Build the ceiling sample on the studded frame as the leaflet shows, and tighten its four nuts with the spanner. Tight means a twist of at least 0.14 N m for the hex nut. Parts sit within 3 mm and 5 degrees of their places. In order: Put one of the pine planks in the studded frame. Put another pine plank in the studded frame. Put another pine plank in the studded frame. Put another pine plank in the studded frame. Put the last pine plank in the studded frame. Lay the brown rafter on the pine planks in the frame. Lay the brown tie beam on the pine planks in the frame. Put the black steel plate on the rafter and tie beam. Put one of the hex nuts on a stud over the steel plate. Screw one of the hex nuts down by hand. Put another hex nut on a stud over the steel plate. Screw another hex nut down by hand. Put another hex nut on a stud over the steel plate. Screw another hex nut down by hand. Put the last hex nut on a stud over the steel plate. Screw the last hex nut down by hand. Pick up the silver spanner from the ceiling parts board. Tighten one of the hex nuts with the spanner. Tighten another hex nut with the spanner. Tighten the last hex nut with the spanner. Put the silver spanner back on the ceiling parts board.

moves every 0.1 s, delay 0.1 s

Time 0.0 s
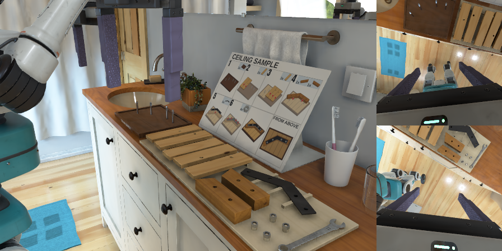C521 R480534376500600500577500436128e449480443 L428547494500600500577500437128e356478516

hold
B505500503
B518500511
B534501520
B543501526
R502500504 B543501526
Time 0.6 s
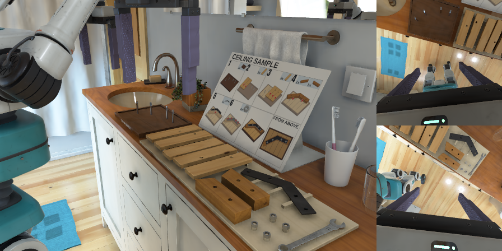C521 R491534392500600500580500441128e456480457 L433547507500600500581500441128e359477526

B533500520
B517500510
hold
hold
R499500498
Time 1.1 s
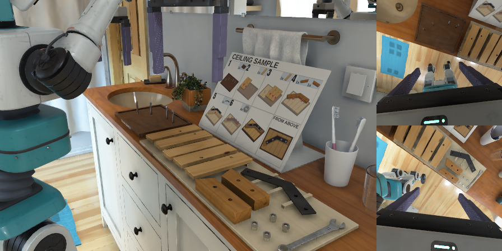C521 R498534404500600500583500444128e461480468 L435546517500600500583500444128e362478533

hold
hold
hold
hold
R500501500 L500501500
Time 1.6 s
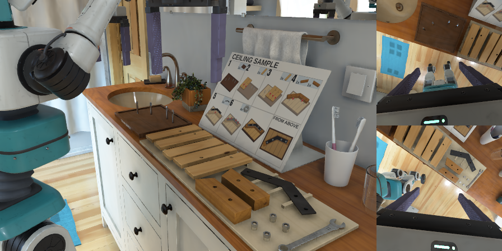C521 R498534404500600500583500444128e460480468 L435547517500600500583500444128e362477533

R500507500e500507500 L500507500e500507500
R500515500e500515500 L500515500e500515500
R500520500e500520500 L500520500e500520500
R500520500e500520500 L500520500e500520500
R500516500e500517500 L500516500e500517500
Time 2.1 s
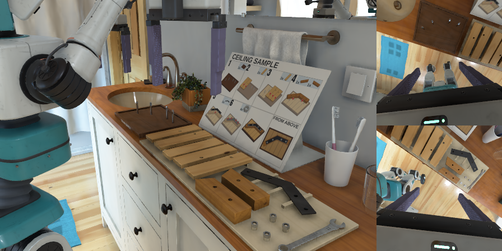C521 R498542404500600500583500444128e461487468 L435555517500600500583500444128e362485533

R500508500e500509500 L500508500e500509500
hold
hold
hold
hold
R500500500500500500460 L490500504
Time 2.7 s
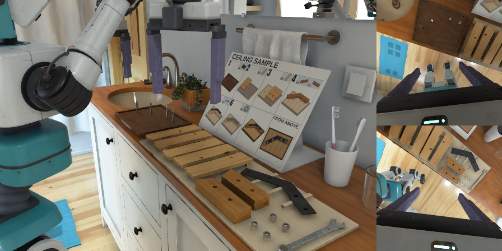C521 R498544404500600500583500444128e461490468 L435557517500600500583500444128e362487533

R500500500500500500460 L478500508
R499499501500500500460 L467500513
L459500516e460497513
R500500500500500500460 L454499518e454498512
R500500499500500500461 L452499518e452502513
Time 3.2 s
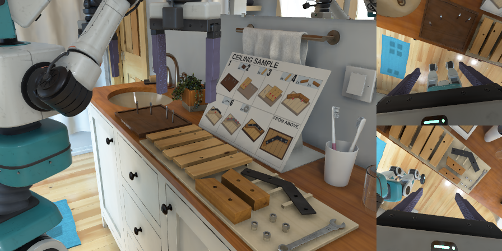C521 R498544404500600500583500444088e461490468 L419557523501600500583499444128e342486540

L451500519e452505512
L451500519e451508509
L451500519e451512507
L451500519e452516506
L450500519e452519504
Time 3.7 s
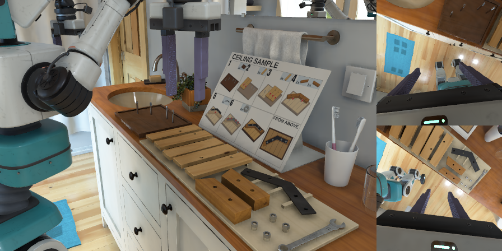C521 R498544404500600500583500444057e461490468 L392557533501600500583499444128e314492545

L450500519e453522501
L451500520e455525499
L451500519e458528498
L454499518e463529497
L458499517e469528496
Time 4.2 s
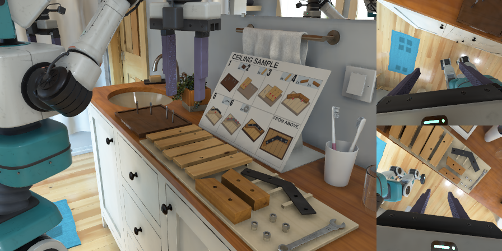C521 R498544404500600500583500444057e461490468 L365557544501600500583499444128e289507545

L467500513
L477500509
L488499505
hold
L500500501
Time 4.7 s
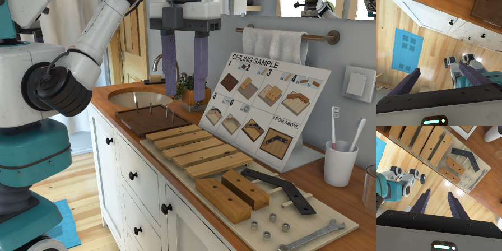C521 R498544404500600500583500444057e461490468 L352557549501600500583499444128e282515543

hold
R501500500
R505497496496501497500
R514490485487502491500
R525477475476504484500
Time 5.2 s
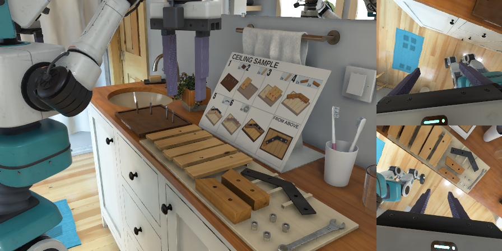C521 R499543402504600495582494443057e460492471 L353557549500600500583500444128e282515544

R532461472469505478500
R532449477468503476500
R526449485473502478500
R516463493482501485500
R507483498491500493500
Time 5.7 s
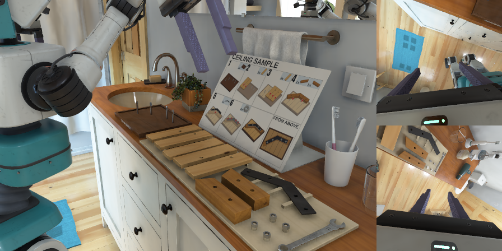C521 R514520391537576447565438456057e455505484 L353557549500600500583500444128e282515544

hold
hold
R500500500
hold
R502498501499500500500e504505501
R505492502496500499500e510512503
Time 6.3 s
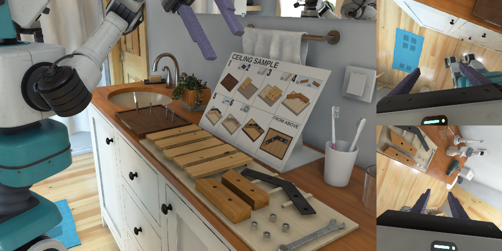C521 R515518391540572443563434459057e456506485 L353557549500600500583500444128e282515544

R510484506493500497500e511516505
R516477510491499496500e507516506 L500500500
R520471514487499495500e503517507
R525465519484499493500
R529463524482498491500
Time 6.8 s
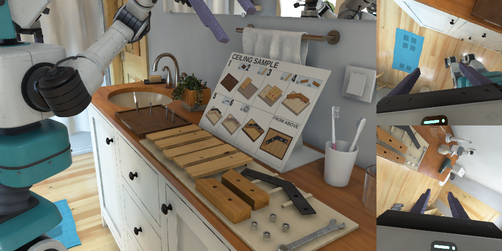C521 R523506396545558432558423473057e459516489 L352557549500600500583500444128e282515543

R532465527480497491500
R532469528479496491500
R531475526479496490500
R529479522480496490500
R526483516480496491500
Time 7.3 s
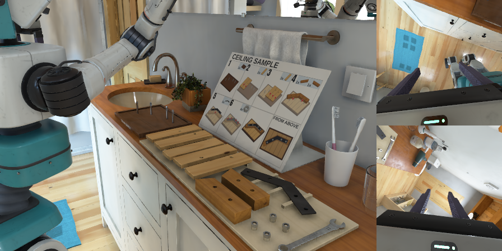C521 R540489410556520420544411508057e462533493 L352557549500600500583500444128e282515543

R521485512479495491500
R516485509479495490500
R512484508479496491500
R509484508479496491500
R505485509479495491500e496524500
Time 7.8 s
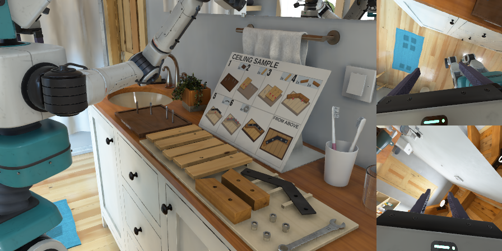C521 R550480416562478425527415546057e465552493 L353557549500600500583500444128e282515543

R502486510479495491500e493519501
R501487513479495492500e493514501
R500489513480495492500e488501505
R499491513480495491500
R499492514479494491500
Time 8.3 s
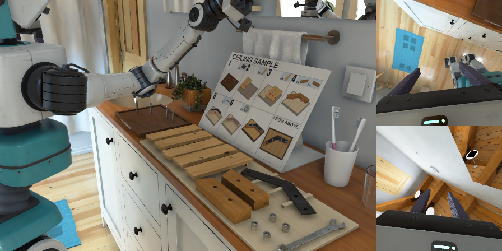C521 R551473423562443447508437577057e459555495 L353557549500600500583500444128e282515544

R500495514479494491500
R502497513479493491500
R502498511479493492500
R500497510480493492500
R498496509480492491500
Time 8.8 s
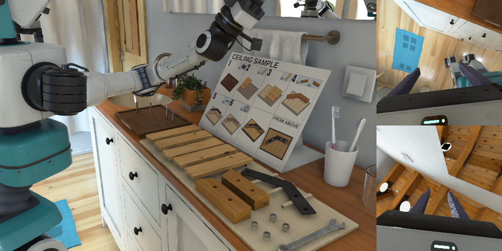C521 R552471429555418482490472596057e469559489 L353557549500600500583500444128e282515544

R498495509480492491500
R499495509480492491500
R498494510480492491500
R499496511480493491500
R500499513480493491500
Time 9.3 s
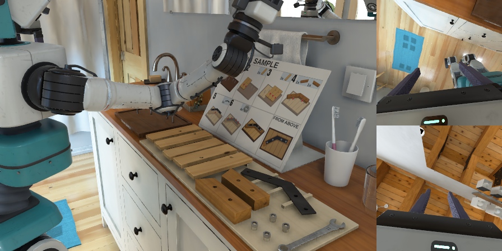C521 R551468434540411522474512596057e488567470 L353557549500600500583500444128e282515544

R501502514480493492500e526500463
R501505516480493492500
R501508517480493492500
R502512519479493492500
R501515519480493492500
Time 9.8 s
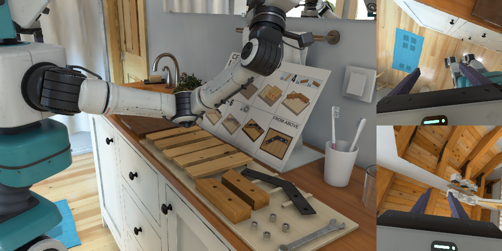C521 R551471443521422559468552579057e500567449 L353557549500600500583500444128e282515544

R499517520480493491500
R496519521480493490500
R493520521481493490500
R491521520481493490500
R488522519481493490500e505495471
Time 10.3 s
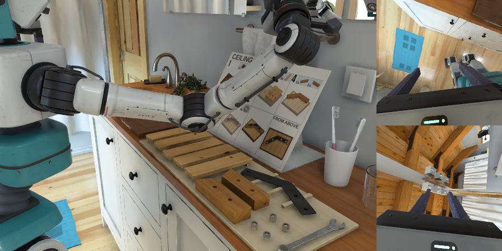C521 R549481455499448585471582549057e506562434 L353557549500600500583500444128e282515544

R486523518481494490500e504498467
R485525517481494489500e503496465
R485525515481494489500e501493466
R485525512481494490500e500490468
R485526510480495490500e498489470
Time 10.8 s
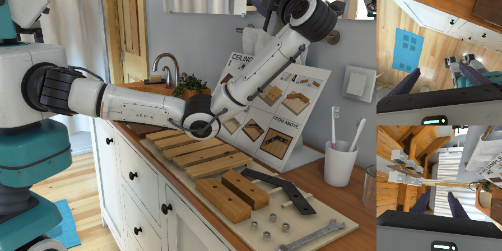C521 R542495464481484597486598513057e507559416 L353557549500600500583500444128e282515544

R485527508480495490500e497487471
R486528507480496490500e497484471
R488529505480497491500e497483475
R489529503480497491500e496483479
R490530502479498491500e497483484
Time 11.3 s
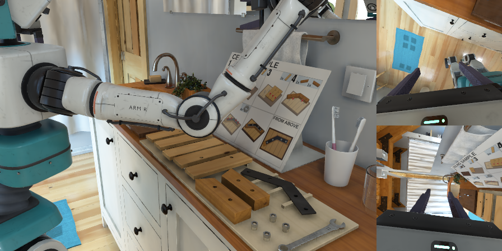C521 R534510468474526593504596474057e505550401 L353557549500600500583500444128e282515544

R492531501479499491500e497485487
R493532500479499492500e497488491 Le499499499
R493533499479499492500e498490494 Le500503501
R493535498479499492500e498493497
R493536498479499492500e498495498
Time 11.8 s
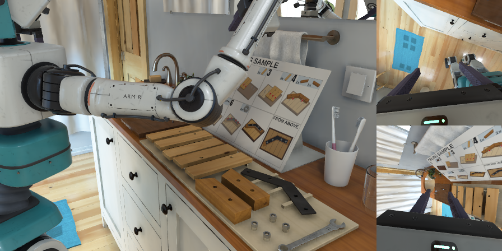C521 R529528468479564574520576439057e503544397 L353557549500600500583500444128e282516544

R493537497479499492500e497495496
R492539496479498492500e497495495
R491541495479497492500e497496495
R489544495479496492500e497498495
R486547494480495492500
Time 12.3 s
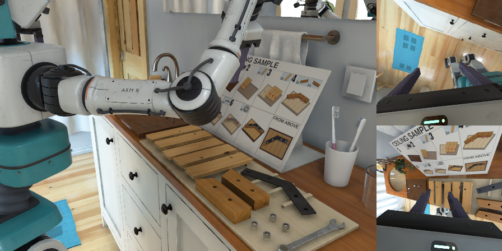C521 R525550466490591541532542415057e502542394 L353557549500600500583500444128e282516544

R484547492481495493500
R483545492483494494500
R483540492485493496500
R484533492488494497500
R485527493491495498500
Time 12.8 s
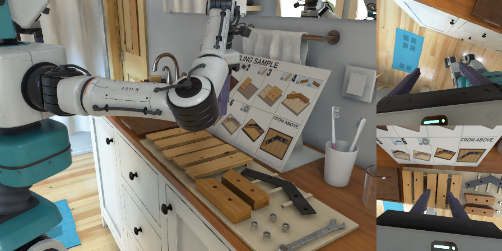C521 R516574462498600508545508411057e502544393 L353557549500600500583500444128e282516544

R488520494494496499500
R492512496496497500500
R497505499
R499502500
hold
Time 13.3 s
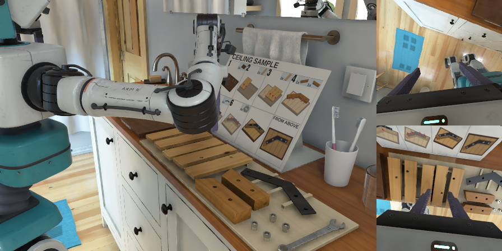C521 R511582460500600500550500413057e502545392 L353557549500600500583500444128e282516544

hold
R500508499
R500517497
R500524496
R500527497
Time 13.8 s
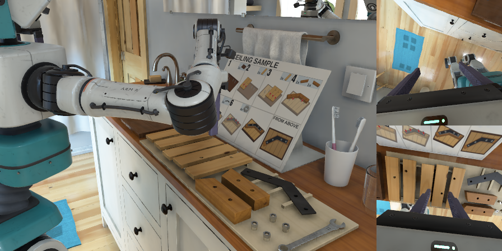C521 R511587459500600500550500413057e500545389 L353557549500600500583500444128e282516544

R500525498
R500518500
R500509500
hold
hold
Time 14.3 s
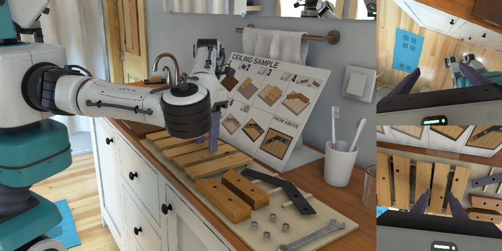C521 R511597458500600500550500413057e499545386 L353557549500600500583500444128e282516544

hold
R500500500500500500460
R500500500500500500460
R500500500500500500460
hold
R500500500500500500460
hold
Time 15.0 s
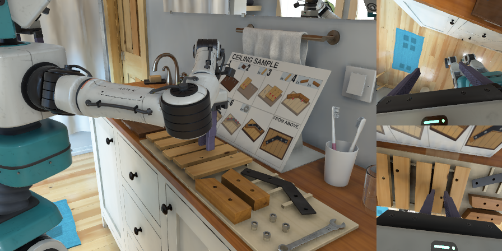C521 R511597458500600500550500413008e499545386 L353557549500600500583500444128e282516544

hold
hold
R496501505
R489503513
R483505520
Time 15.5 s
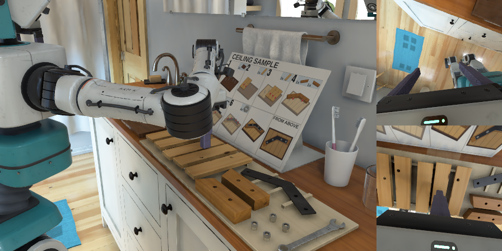C521 R509597461500600500550500413000e500546388 L353557549500600500583500444128e282516544

R479507526
R481509523
R489512514
R495511507
R497506504e501499501
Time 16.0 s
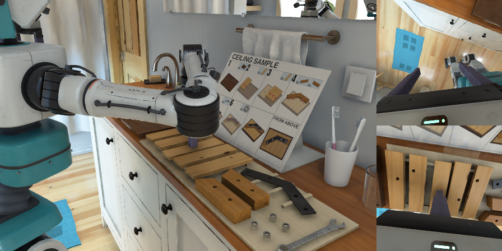C521 R501602470500600499550499413000e503549397 L352557549500600500583500444128e282516544

R496503505e501498502
R496503506
R498499503
R499493502
R500487501
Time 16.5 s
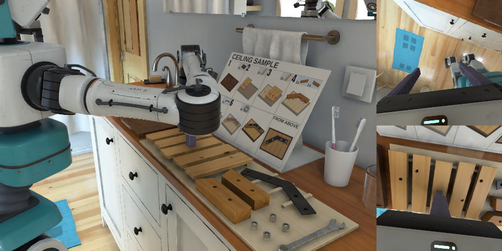C521 R500601472500600500550500413000e504549399 L353557549500600500583500444128e282516544

R500486500
R500490500
R500495499
hold
hold
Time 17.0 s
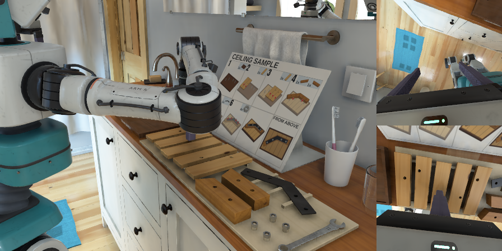C521 R500597472500600500550500413000e504548400 L353557549500600500583500444128e282515544

hold
R500490500500500500540
R502480498500500500540
R512481486500501500540
R522489474500500500540
R525500469500500500540
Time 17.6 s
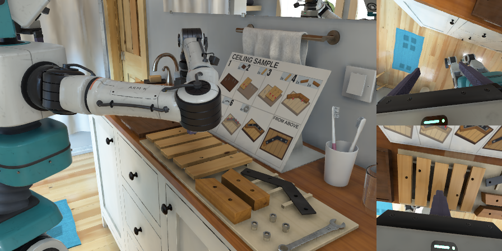C521 R504590468500600500549500413019e503546395 L352557549500600500583500444128e282515544

R521510473500500500527
R512517484
R504519495
R501512500
hold
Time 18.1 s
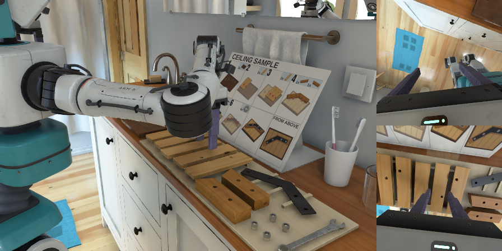C521 R511597459500600500550500413057e499545386 L353557549500600500583500444128e282515544

hold
R499507500
R499515501
R500516501
R500512500
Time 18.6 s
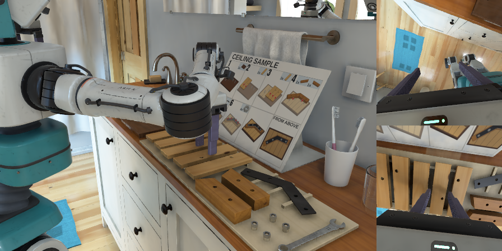C521 R511601459500600500550500413057e498545386 L353557549500600500583500444128e282515544

R500506500
R500502500
hold
R500500500500500500460
R500500500500500500460
R500500500500500500460
hold
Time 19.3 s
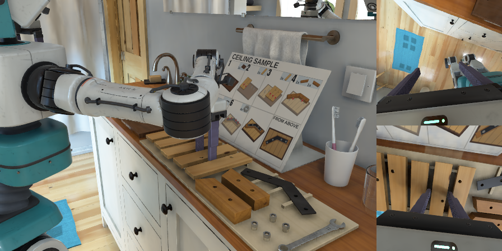C521 R511603459500600500550500413056e498545385 L353557549500600500583500444128e282515544

R500500500500500500460
R500500500500500500490
R500500500500500500490
R500500500500500500490
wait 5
R500489500
R500476501
R496466507
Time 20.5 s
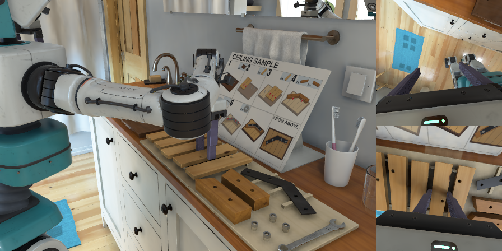C521 R511600459500600500550500413049e499545386 L353557549500600500583500444128e282515544

R491463515
R483474529
R477488541e517504545
R474497546e514503549
R473499547e511498548
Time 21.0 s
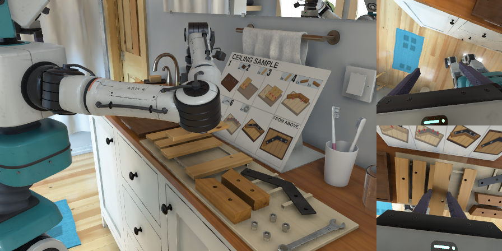C521 R503587474500600500550500413049e506547407 L353557549500600500583500444128e282515544

R472500547e506490546 Le500502500
R473500547e502483545
R473500547e499482545
R473500546e496489546
R473500546e492487547
